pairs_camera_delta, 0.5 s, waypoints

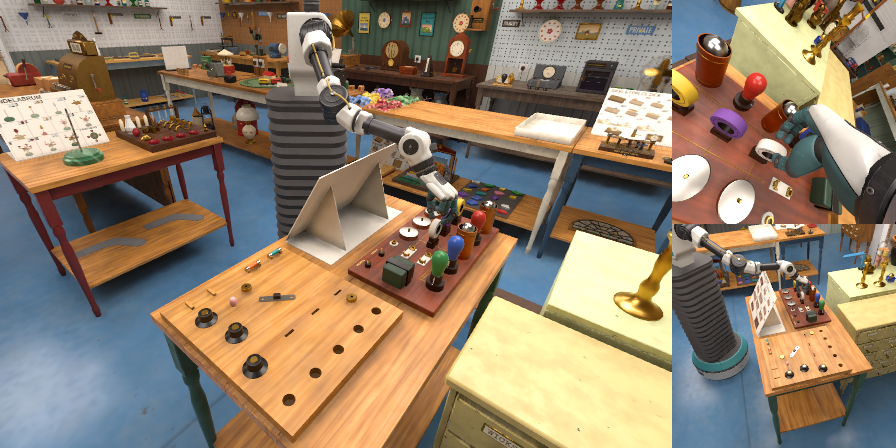R 301 -21 1007, -4 87 49, 80 32 -51, 22, tips 15 28 124, 24 65 125, 6 66 125, -10 40 65, -21 39 58. Base. Camera 597, 1 -86 -51

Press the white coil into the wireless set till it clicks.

position x=+0 y=-6 z=-2 rotation rx=+0.1 ry=+0.0 rz=+0.0 grip=-1 thumb thumb_x=+0 thumb_y=+0 thumb_z=+0 index index_x=+0 index_y=-1 index_z=+0 middle middle_x=+0 middle_y=+0 middle_z=+0 ring ring_x=+0 ring_y=+0 ring_z=+0 little little_x=+0 little_y=+0 little_z=+0 | base forward=+0 left=+0 turn_left=+0.0
